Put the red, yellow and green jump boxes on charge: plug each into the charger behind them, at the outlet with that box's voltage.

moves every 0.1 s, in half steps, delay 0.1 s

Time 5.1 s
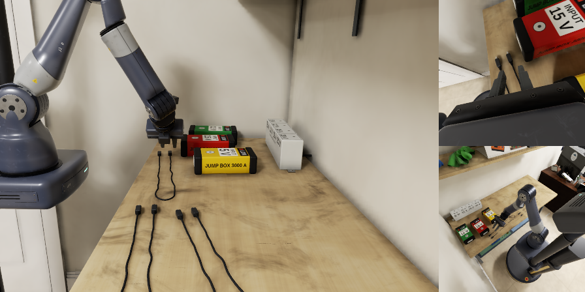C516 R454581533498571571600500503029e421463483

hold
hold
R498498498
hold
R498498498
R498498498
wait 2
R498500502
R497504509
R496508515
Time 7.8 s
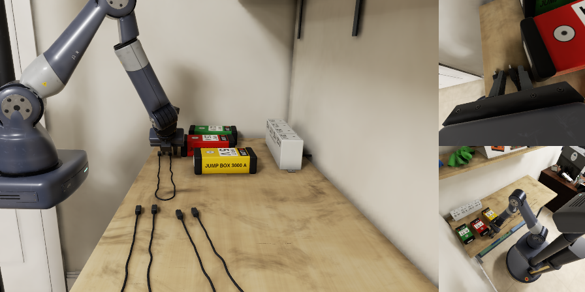C516 R452592549497571570600500505029e427471496

R498498498
hold
hold
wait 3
R501498496502498500500
R503498491
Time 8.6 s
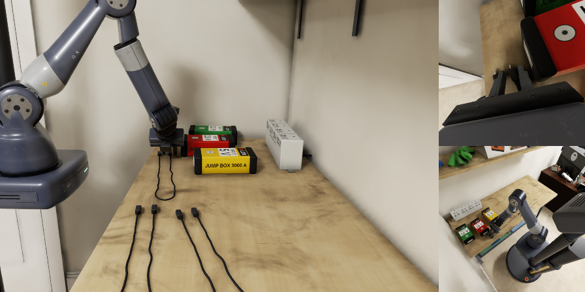C516 R452592549497571570600500505029e428472496

hold
R499502496
R498502498500500500471
hold
R500502500500500500500
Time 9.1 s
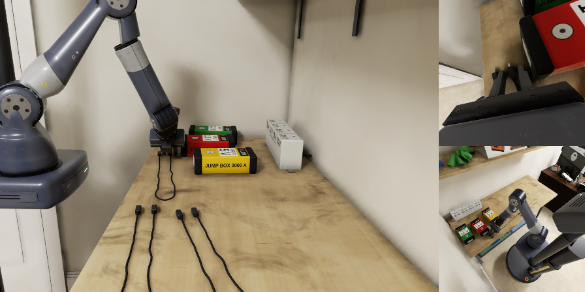C516 R452592548496571571600500506025e428472495

hold
R500502500
hold
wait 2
R500492500
R502480500
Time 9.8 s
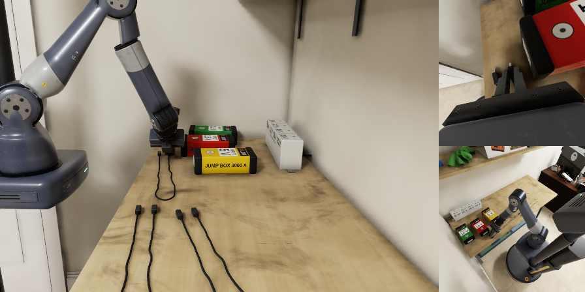C516 R452592548496571571600500506012e428472495

R502458500500498498500
R504438499497494494500
R506416497492488487500
R508400497489482480500
R508384497484474474500
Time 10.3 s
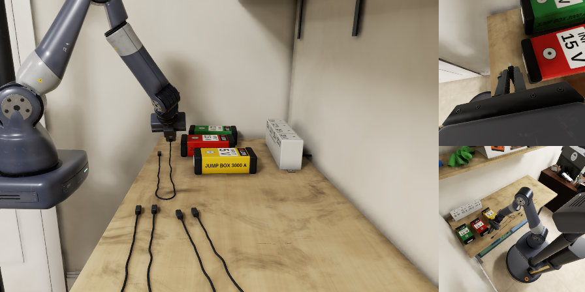C516 R454577548496573568599494512012e418463492

R512376496481470471500
R518376497480468467500
R528378497478466465500
R549384502476462463500
R570396507475460461500
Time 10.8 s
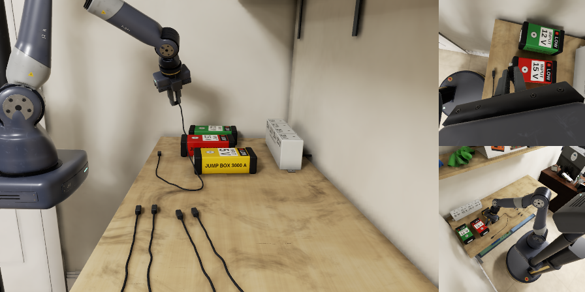C516 R459544548503585553585470543012e395451485

R591420512477460459500
R609438513477460457500
R624462516475460457500
R630478517475458457500
R631486519475458457500
